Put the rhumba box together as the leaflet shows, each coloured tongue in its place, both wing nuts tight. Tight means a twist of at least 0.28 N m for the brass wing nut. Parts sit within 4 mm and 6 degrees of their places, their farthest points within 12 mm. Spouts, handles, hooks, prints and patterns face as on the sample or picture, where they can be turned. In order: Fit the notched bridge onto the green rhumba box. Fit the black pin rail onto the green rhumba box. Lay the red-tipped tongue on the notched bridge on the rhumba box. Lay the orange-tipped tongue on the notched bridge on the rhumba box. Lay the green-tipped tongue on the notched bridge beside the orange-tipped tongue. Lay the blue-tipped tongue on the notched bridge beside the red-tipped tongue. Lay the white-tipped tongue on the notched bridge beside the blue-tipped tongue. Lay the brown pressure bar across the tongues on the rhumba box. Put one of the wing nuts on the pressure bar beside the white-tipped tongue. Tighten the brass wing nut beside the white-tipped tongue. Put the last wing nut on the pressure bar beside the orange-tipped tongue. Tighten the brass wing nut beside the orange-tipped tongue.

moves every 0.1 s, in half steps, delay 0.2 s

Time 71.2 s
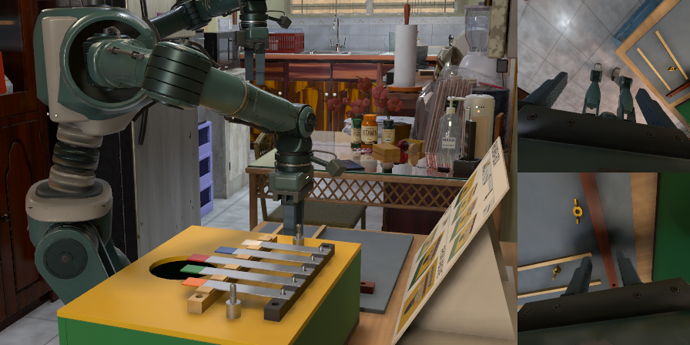C513 R513603555500600500470500405040e470523499 L494542674501600499523499403110e452500735

hold
hold
R500500498
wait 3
R500522500
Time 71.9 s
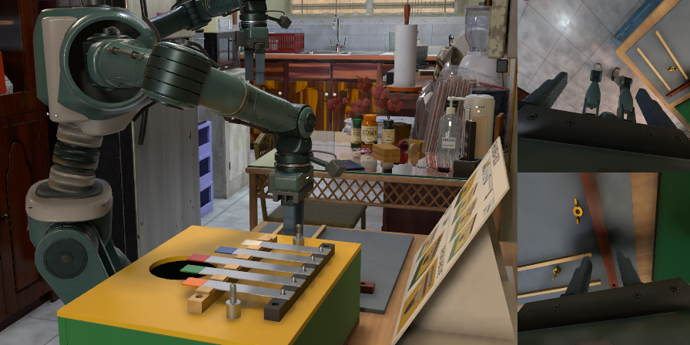C513 R513603555500600500470500405040e470523499 L494542674501600499523499403110e452500735

R500546500e517502509
R500570498
R500580500
R498570500
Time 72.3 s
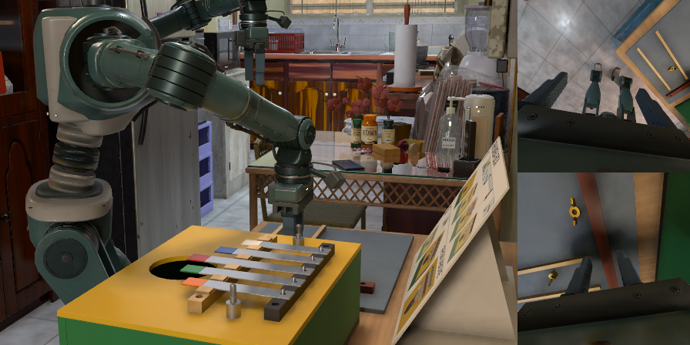C513 R513612555500600501470500405040e473524501 L494542674501600499523499403110e452500735

R500546500
R500522500
hold
hold
